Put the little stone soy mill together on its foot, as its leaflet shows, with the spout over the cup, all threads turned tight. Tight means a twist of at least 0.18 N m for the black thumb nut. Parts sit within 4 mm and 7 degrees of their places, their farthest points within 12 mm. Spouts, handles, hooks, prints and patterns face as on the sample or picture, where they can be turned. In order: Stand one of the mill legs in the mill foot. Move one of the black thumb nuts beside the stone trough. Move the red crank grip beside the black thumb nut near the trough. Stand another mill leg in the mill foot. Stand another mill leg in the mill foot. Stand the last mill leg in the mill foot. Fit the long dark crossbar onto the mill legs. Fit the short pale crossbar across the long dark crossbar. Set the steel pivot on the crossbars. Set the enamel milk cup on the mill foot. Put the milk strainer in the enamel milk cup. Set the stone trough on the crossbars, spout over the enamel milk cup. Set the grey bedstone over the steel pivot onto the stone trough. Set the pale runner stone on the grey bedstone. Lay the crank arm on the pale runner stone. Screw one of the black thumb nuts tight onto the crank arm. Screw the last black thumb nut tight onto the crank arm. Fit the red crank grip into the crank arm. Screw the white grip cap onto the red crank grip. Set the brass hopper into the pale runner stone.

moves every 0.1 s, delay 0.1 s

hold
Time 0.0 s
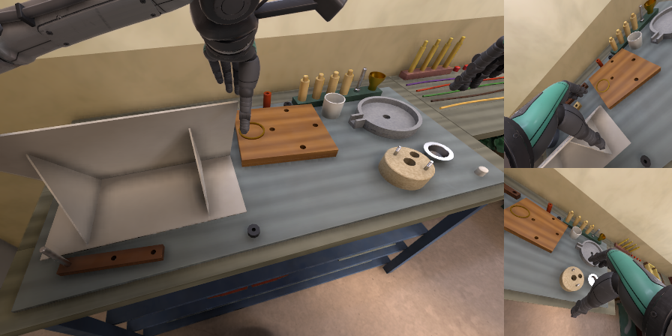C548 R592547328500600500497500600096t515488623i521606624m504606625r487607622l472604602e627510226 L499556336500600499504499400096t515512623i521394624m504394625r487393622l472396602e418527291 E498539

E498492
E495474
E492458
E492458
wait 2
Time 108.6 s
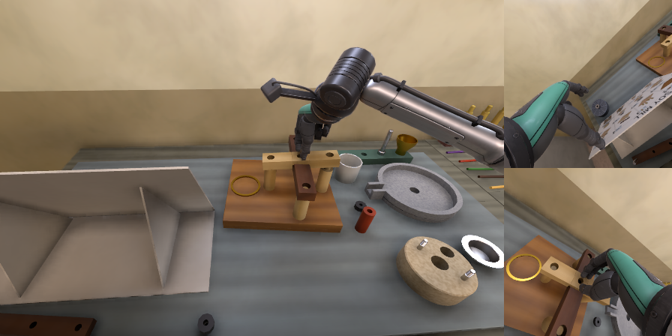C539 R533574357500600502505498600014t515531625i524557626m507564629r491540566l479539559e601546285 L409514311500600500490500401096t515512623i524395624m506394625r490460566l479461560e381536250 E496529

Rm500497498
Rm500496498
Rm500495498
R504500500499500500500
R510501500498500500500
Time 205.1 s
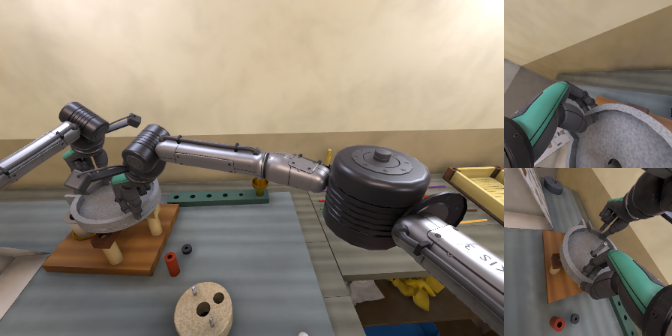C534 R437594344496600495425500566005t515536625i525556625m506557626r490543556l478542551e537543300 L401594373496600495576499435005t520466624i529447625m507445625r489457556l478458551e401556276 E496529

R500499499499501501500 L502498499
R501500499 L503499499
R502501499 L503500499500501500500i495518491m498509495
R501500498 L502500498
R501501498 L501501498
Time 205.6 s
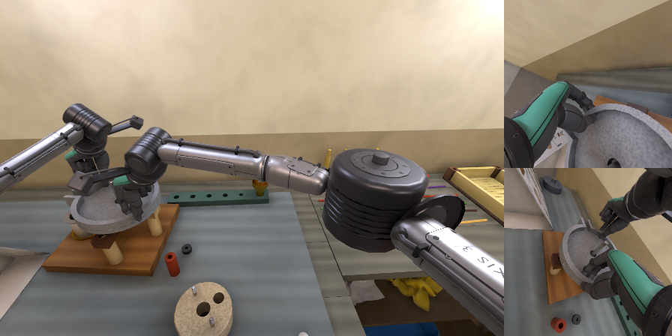C534 R437596344495600494426500567005t515536625i525555625m506557626r490543556l478542551e537544300 L401596373495600493575499434005t516465624i520445626m507445625r489457556l478458551e402556276 E496529

R500502498t503532484m500487493 L501501498i502516494m499510495
R500502498 L501501498
R501501498 L501500499
L501499499t502470486i498518492m499511494
R501499499t503531485i495484493m498488494
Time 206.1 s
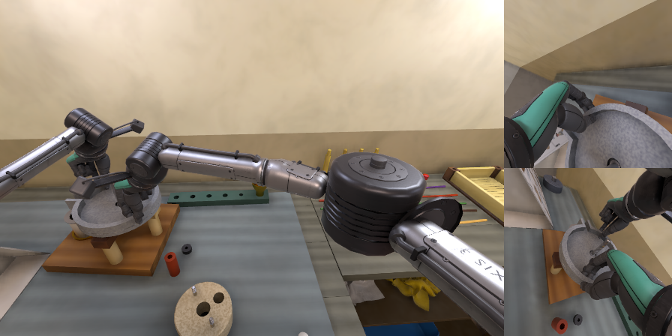C534 R436598344495600494426500567005t515537624i525556625m508557625r490543556l478542551e536545300 L401597373495600493575499434005t516465624i523445626m507444625r489457556l478458551e401557276 E496529

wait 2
Ri498485493
hold
L501498499
hold
L501501499t502477490i503516493m499508496
Lt500492498i501505499m500503499
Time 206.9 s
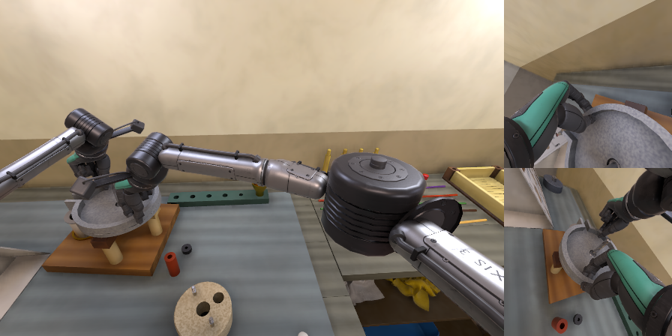C534 R436598344495600494426500567005t515536624i523555625m508557625r490543556l478542551e536545300 L401598373495600493575499434005t514465624i517445626m507445625r489457556l478458551e401557276 E496529

L501500500t500501500i499499500m500499500
L501500500t499501500m500499500
R500501499t503525490i498489496m498491496 L500499499t500501500i498498500m500498500
R500500500t501509498i499496499m499497499 L500493499t500502500i499498500m500498500e498494500
Rt500499500i500501500m500501500 L499485499t500505500i500494500m500495500r500501502l500501502
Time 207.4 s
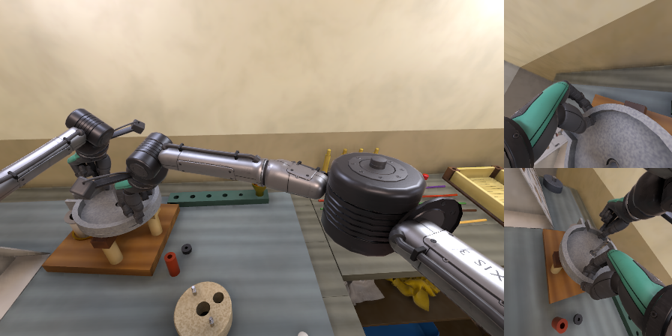C534 R436598344495600494426500567005t515536624i524556625m508557625r490543556l478542551e536546300 L401598373495600493575499434009t514467624i518443626m507443625r489457556l478458551e401557277 E496529

Rt500499500i500501500 L498475496500502500500t501509500i501488500m500490500r501503504l500501503
R501499500t500499500i500502500m501502500 L497471490500504500500t501500500i504496500m500497501r500502507l501502506
R501493500t500499500i500502500m501503500 L492475480500509500500t501503500i504495499m500495500r500500504l501501504
R500485499t500495499i500506500m500506500r500499501l500499501 L488484469500513500500t500506500i503493499m500493500r500500503
R499473499t500491499i500510500m499509500r500500503 L485492462500516500500t500509500i503490500m500490500r500500502l500500502
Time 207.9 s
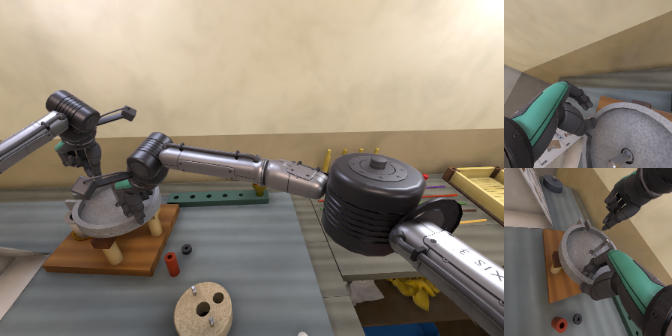C534 R436598344495600493425500567010t515534625i524558626m508560625r490543556l478542551e536545300 L400588370495600494572499431022t515472624i520435626m506435626r490460561l478460555e396553273 E496529

R500464499t500499500i500502500m498500500r500499504l501498505e499481502 L485496459500518500500i502492500
R500462499t500496500i500504500m498503500r500498507l500499503e499479501 L485498459499518500500r500500502
R501466499t500493500i500507500m499507500l501499506 L486499460499517499500r500500502l500500502
R500475499t500486500i500514500m500514500r500499504 L488499465499515499500
R500484500t500483500i500517500m500517500r500500502l501499504 L490499471500513499500l501500501
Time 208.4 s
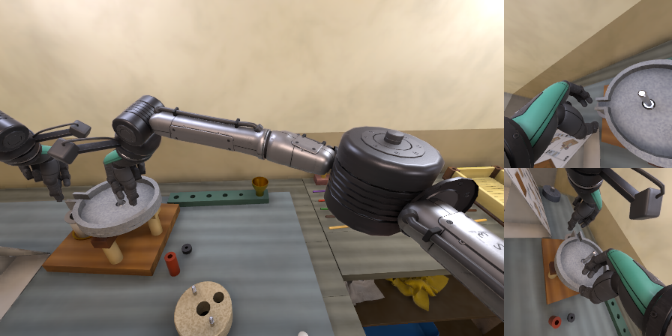C534 R436580344494600494425500567025t515527624i524566625m507567625r490540563l478540555e536537301 L392584349492600496546500411040t515480624i524426625m506426626r490459565l478460558e380550249 E496529

R500492500t500482500i500518500m500517500r500500502l500500502 L493499480500509500500l501501501
Rt500482500i500518500m500518500l500500501 L495499488500506500500
Rt500482500i500518500m500518500 L498499495
Rt501482499i500515500m500518500
L500500500
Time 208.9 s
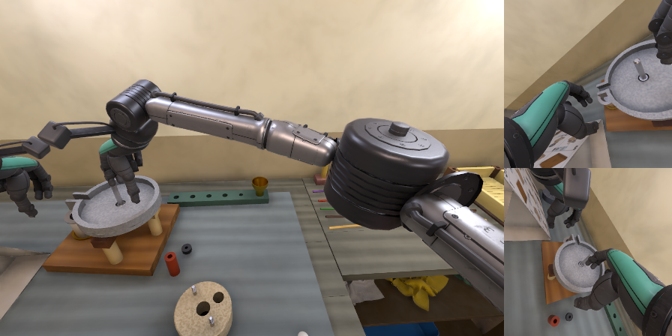C534 R436576344495600494425500567080t514500625i524595626m507594626r490540566l479539559e536535300 L388584339492600497532500405040t515481624i524426625m506426626r490459566l479461560e375545236 E496529

Ri500505499
Ri500503499
Ri500503499
B500502500
B500506500
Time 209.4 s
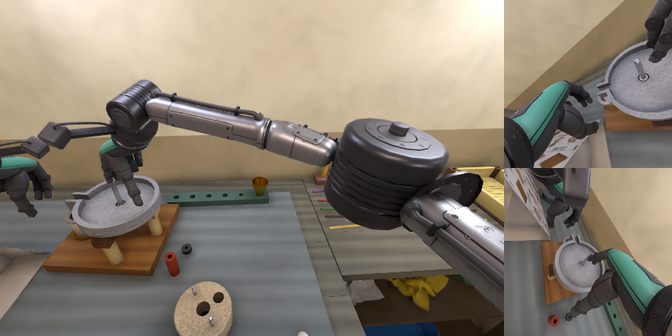C534 R436576344495600493425500567096t515488623i524606624m507606626r490540566l479539559e536535300 L388584339492600497532499405040t515481624i524426625m506426626r490459566l479461560e375545236 E496529

B500510500
R498500500500499499500 B500514500
B500519500
B500523500
B500527500
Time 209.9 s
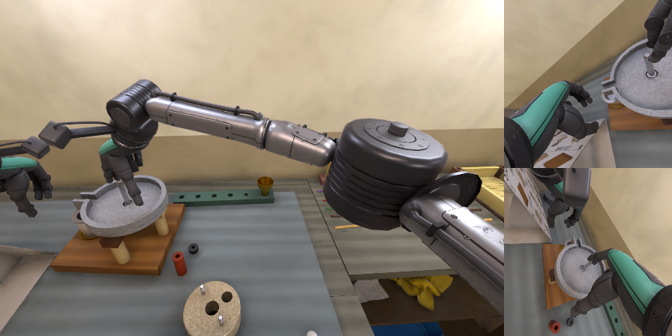C534 R436576344495600493425501566096t516488623i524606624m507606626r490540566l479539559e535535300 L388584339492600497532499405040t515481624i524426625m506426626r490459566l479461560e375545236 E496529

B500530500
B500534500
B500537500
B500541500
B500544500
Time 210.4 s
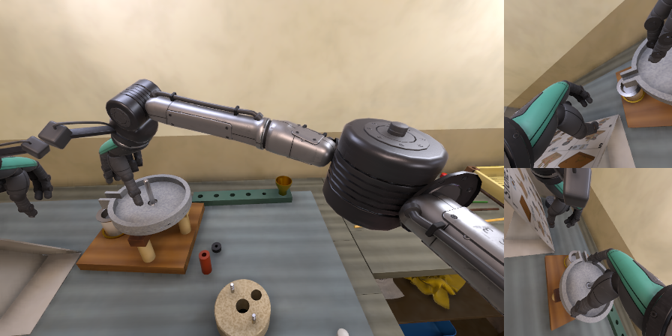C534 R436576344495600493425501566096t516488623i524606624m507606626r490540566l479539559e533535300 L388584339492600497532499405040t515481624i524426625m506426626r490459566l479461560e373545236 E496529

B499547500
B499549500
B500552500
R500499499 B500554500
B500556500
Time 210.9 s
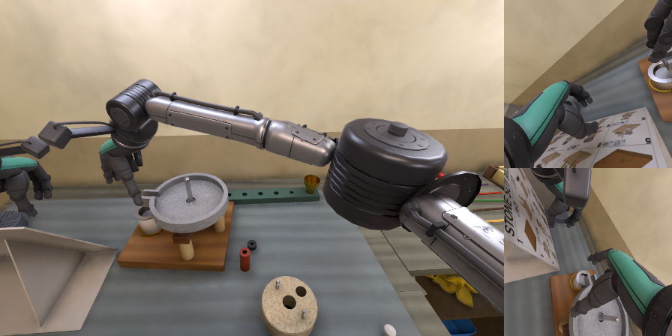C534 R436576344495600493425501566096t516488623i524606624m507606626r490540566l479539559e533535300 L388584339492600497532499405040t515481624i524426625m506426626r490459566l479461560e372545236 E496529

B500557500
B500559500
B500560500
B500560500
B500560500
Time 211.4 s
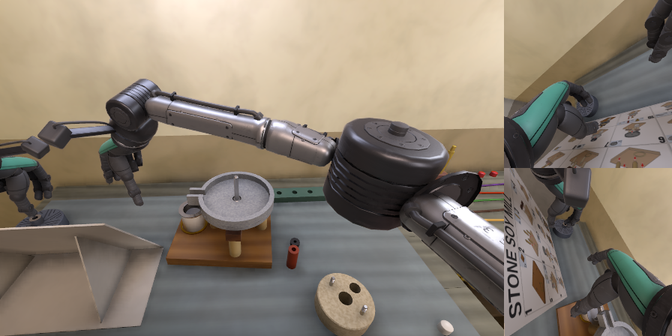C534 R436576344495600493425501566096t516488623i524606624m507606626r490540566l479539559e536535300 L388584339492600497532499405040t515481624i524426625m506426626r490459566l479461560e375545236 E496529

B499560500
B499560500
B500560500
B500559500
B500558500
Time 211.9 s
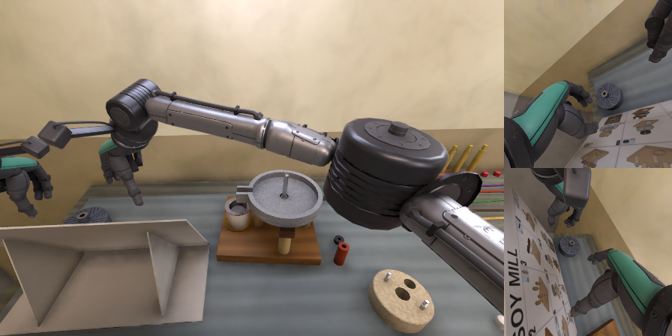C534 R436576344495600493425501566096t516488623i524606624m507606626r490540566l479539559e533535300 L388584339492600497532499405040t515481624i524426625m506426626r490459566l479461560e372545236 E496529

B500556500
B500554500
B500552500
B500550500
B500548500
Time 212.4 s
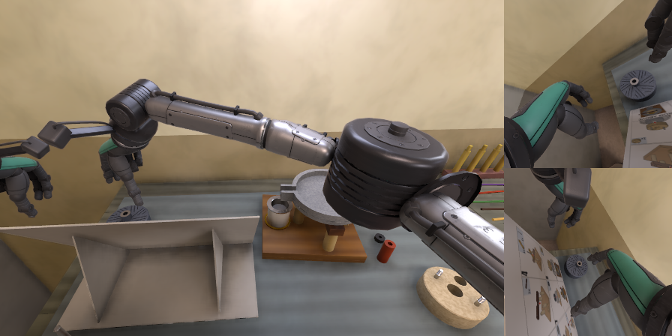C534 R436576344495600493425501566096t516488623i524606624m507606626r490540566l479539559e536535300 L388584339492600497532499405040t515481624i524426625m506426626r490459566l479461560e376545236 E496529

B499545500
B500542500
B500538500
B500535500
B499532500
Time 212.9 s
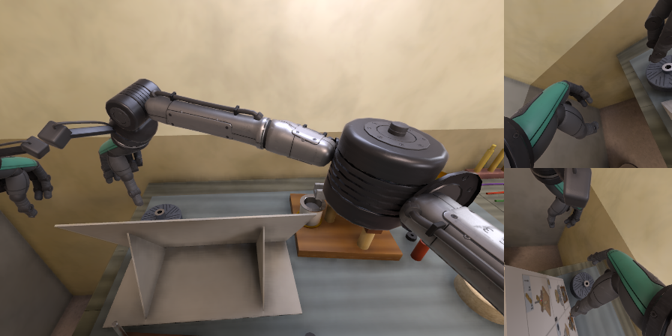C534 R436576344495600493425501566096t516488623i524606624m507606626r490540566l479539559e536535300 L388584339492600497532499405040t515481624i524426625m506426626r490459566l479461560e376545236 E496529

B500528500
B500524500
B500519500
B500515500
B500511500
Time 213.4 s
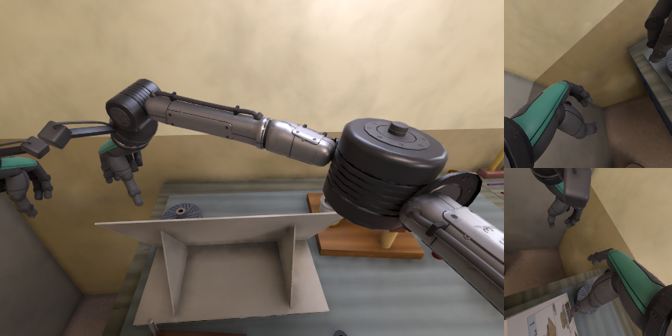C534 R436576344495600493425501566096t516488623i524606624m507606626r490540566l479539559e536535300 L389584339492600497532499405040t515481624i524426625m506426626r490459566l479461560e376545236 E496529

B500508500
hold
hold
hold
hold
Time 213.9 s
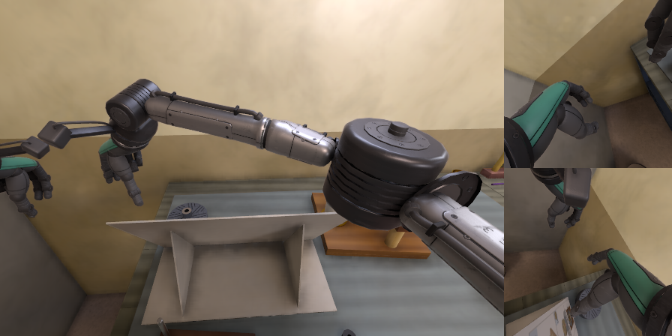C534 R436576344495600493425501566096t516488623i524606624m507606626r490540566l479539559e536535300 L388584339492600497532499405040t515481624i524426625m506426626r490459566l479461560e376545236 E496529

hold
hold
R501494499503499497500 L504502502500502500500
R506487498506499495500 L512505505500506500500
R516478496505498496500 L521509509500510499500
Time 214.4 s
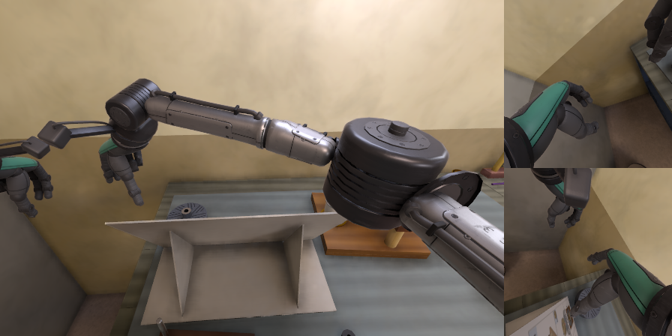C534 R437575344497600495425501566096t516488623i524606624m507606626r490540566l479539559e536534300 L389584340492600497531499405040t515481624i524426625m506426626r490459566l479461560e376545236 E496529

R527472496502497499500e529482505 L529513513500514499500
R538471496500497500500e538482506 L536516516501517499500
R545475495500497500500e545489505 L539518517501518498500
R550480494500497500500e551493502 L539518517500519498500
R552484494499497500500 L539518518500519498500
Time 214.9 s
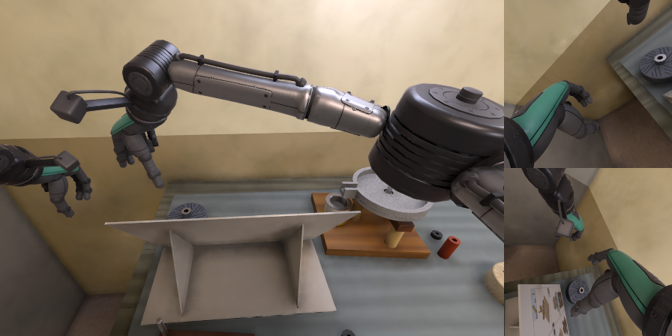C534 R449564342500600500422500563096t516488623i524606624m507606626r490540566l479539559e551527302 L402591346493600499509500400040t515481624i524426625m506426626r490459566l479461560e378551243 E496529

R553487493499497500500 L539517518501519498500
R553491493499497499500 L539519517500519499500
R553492494499497499500 L538518518500519499500
R554495494499497499500e547502486 L538518518500519498500
R555497493 L538518518500519498500
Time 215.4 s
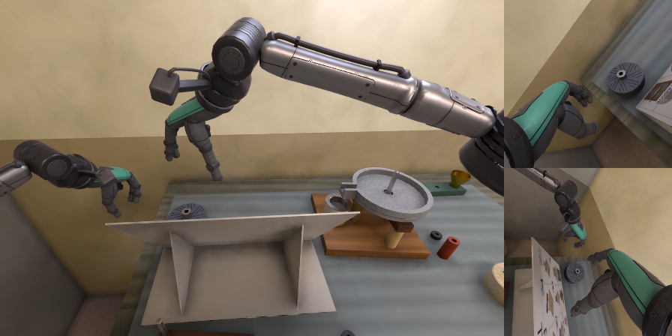C534 R476557339500600500419500558096t516488623i524606624m507606626r490540566l479539559e577528300 L423601355496600500474499403040t515481624i524426625m506426626r490459566l479461560e385559256 E496529

R554497493499498500500 L539517518500519498500
R554497494499498500500 L539517518500519499500
R554499494499498500500 L537518517500518499500
R554499494499498500500 L533516515500516499500
R552500494499497499500e535505470 L527513512500513499500
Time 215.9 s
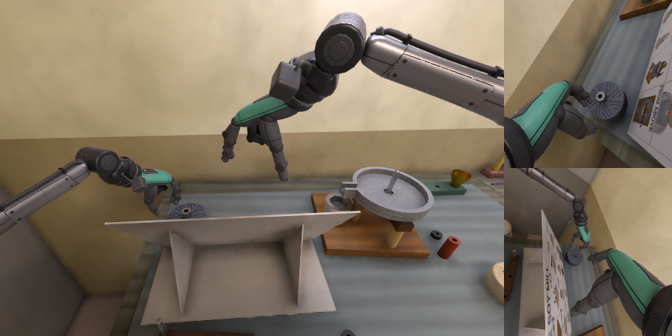C534 R504555335500600500417500555096t516488623i524606624m507606626r490540566l479539559e601531289 L443610365499600500443499418040t515481624i524426625m506426626r490459566l479461560e398566270 E496529

R546500494 L519508508500509499500
R537499495 L512505505500506500500
R525499497500499500500 L505502503500503500500
R516500498
hold
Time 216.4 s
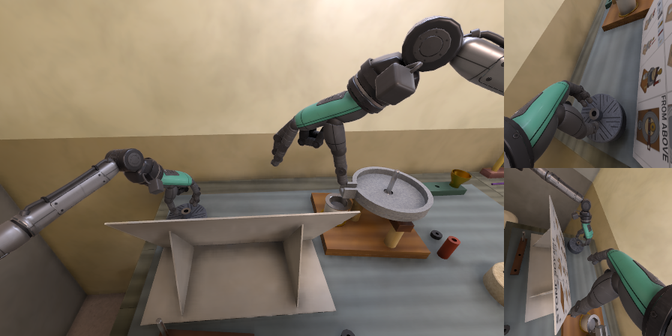C534 R528555332499600500415500552096t516488623i524606624m507606626r490540566l479539559e615533276 L454615370500600499428500431040t515481624i524426625m506426626r490459566l479461560e407567277 E496529

R502500500
hold
hold
L500503499
L500506499501500500500
L500510499
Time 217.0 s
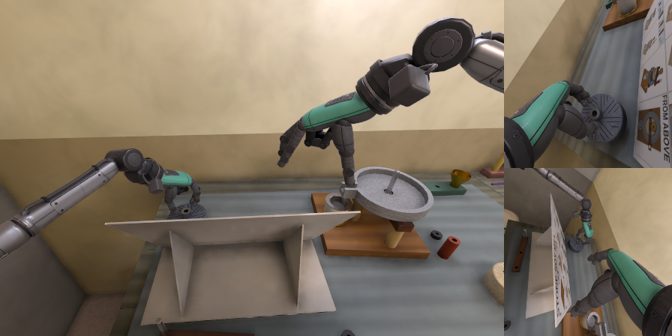C534 R530555332500600499415500552096t516488623i524606624m507606626r490540566l479539559e616534274 L454615370501600499428500430040t515481624i524426625m506426626r490459566l479461560e407567276 E496529

L500513499t500497500i500503500m500503500
L501513499500501500500t500495500i500505500m500506500
L500510500t500495500
L500505500t500495500i500505500m500506500
Lt500496500i500505500m500506500
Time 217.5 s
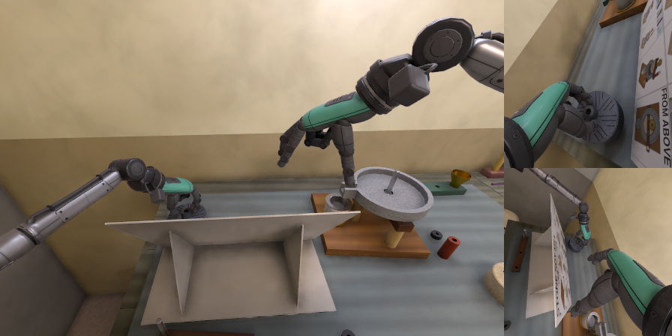C534 R530555332500600499415500552096t516488623i524606624m507606626r490540566l479539559e616534274 L455622370501600500428501431032t515477624i524430625m506431626r490459566l479461560e408570276 E496529

Lt500495500i500505500m500506500
Lt500495500i500505500m500506500
Lt500494500i500500499m500501499
Lt500494500i500499500
Lt500493499m500499499
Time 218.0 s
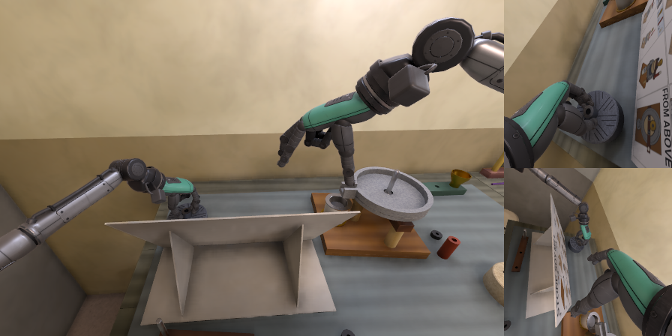C534 R530555332500600499415500552096t516488623i524606624m507606626r490540566l479539559e616534274 L455621370501600500428501431023t515473625i524435626m506436626r490459566l479461560e408570276 E496529

Lt500493499
Lt500493500
Lt500496500
Lt501487496i499508498m499507497r500500499l500499499
Lt502475489i498515495m499514494r500500497l501500497
Lt504466483i497520493m499519491
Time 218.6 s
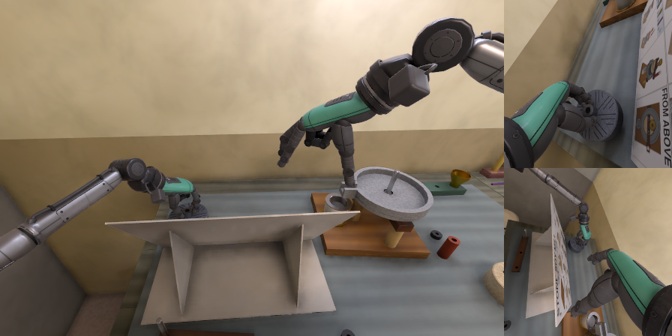C534 R530555332500600500415500552096t516488623i524606624m507606626r490540566l479539559e616534275 L455621370500600500428501431020t515468625i524432626m506434626r490459566l479461560e408570276 E496529

L499499500m500517493r500500497l501500497e497496500
L499495500t504468485r500500497l501500497
L500491500
L501484501r500500497l500500498
L502467503m499517492l500500498
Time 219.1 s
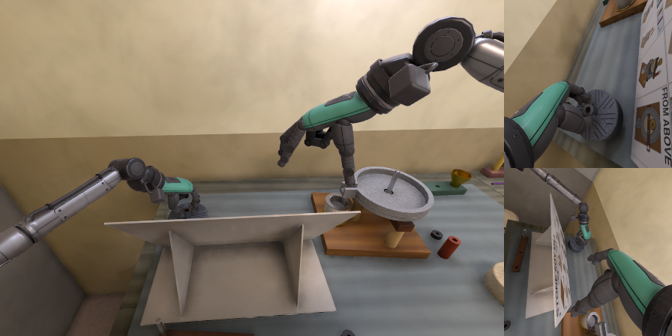C534 R530555332500600499415500552096t516488623i524606624m507606626r490540566l479539559e616534274 L454621369500600500428500431017t515467624i524434625m506435625r490460561l480461555e407568276 E496529

L503451504
L504437504r500499497l500499498
L504435504
L504435505
L504438505
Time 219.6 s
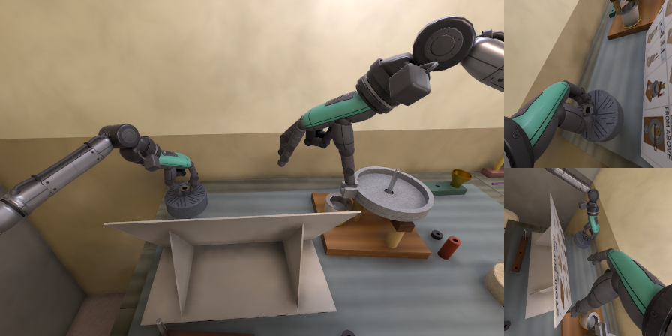C534 R530555332500600499415500552096t516488623i524606624m507606626r490540566l479539559e616534274 L456599372500600500428500431017t515467624i524434625m505436625r490459557l479460552e407561279 E496529

L504438505500500500500r499499499l500499499e507472512
R501499498 L503440504e508470512
L503446503e509473510
L503453502e510477508
L502466501e508483506
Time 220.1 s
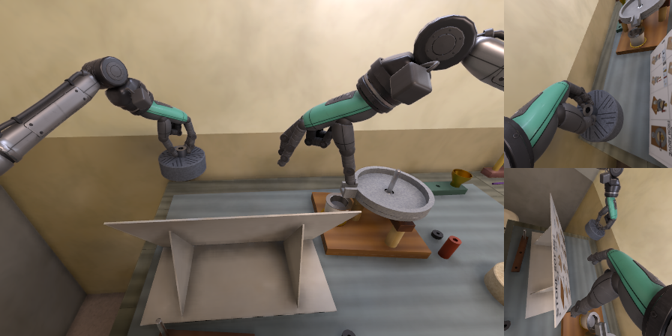C534 R530555332500600499415500552096t516488623i524606624m507606626r490540566l479539559e616534274 L457572374500600500427500431017t516466624i524434625m505436625r490458556l478459551e411547285 E496529

L501477501e506489503
L500488500e504495502
Le501497500
hold
hold
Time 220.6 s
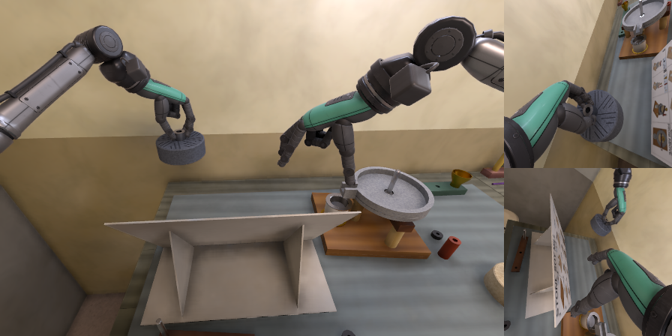C534 R530555332500600499415500552096t516488623i524606624m507606626r490540566l479539559e616534274 L458561375500600500428500431017t516466624i524434625m505436625r490458556l478459551e413543287 E496529

hold
Lt502468485r500499499l500499500
hold
hold
hold
